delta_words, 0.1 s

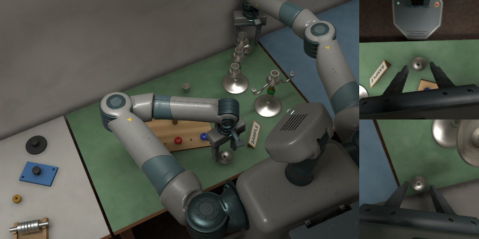R 225 1343 1277, 0 100 0, -100 0 -4, 68. L 99 1343 746, 0 100 0, -84 0 -54, 68. Base. Camera 1388, -4 83 55, 100 5 0

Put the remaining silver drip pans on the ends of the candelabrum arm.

R right 1 up 1 near 1 L right 1 down 1 B500500500
